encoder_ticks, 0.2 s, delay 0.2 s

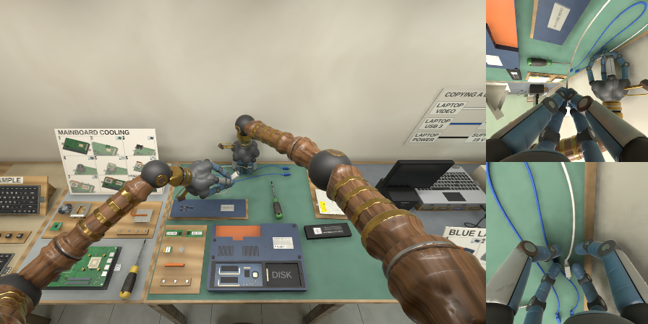R joints 3 66 -84 41 66 -71 89, 863 -7 23, 10 0 -99, 65 -76 7, 34, tips 0 -27 179, 33 2 180, 0 27 179, -29 -1 180. L joints 70 46 -97 120 59 -55 -66, 642 60 189, 40 -68 -62, 48 73 -49, 0, tips 0 8 183, 11 0 184, 2 -10 184, -13 2 185. Torso joints 439. Base. Camera 117 3 863, 68 0 -73, 0 -100 0
2087,2803,1095,2509,2795,1235,3057,34,0,-27,179,33,2,180,0,27,179,-29,-1,180,2843,2571,941,3417,2724,1419,1297,0,0,8,183,11,0,184,2,-10,184,-13,2,185,439,0,0,2048

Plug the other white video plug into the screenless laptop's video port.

2097,2800,1096,2514,2798,1236,2977,34,0,-26,178,27,0,179,0,27,178,-33,1,182,2843,2571,940,3417,2724,1419,1297,0,0,-8,174,-13,0,171,0,14,172,12,0,171,439,0,0,2048
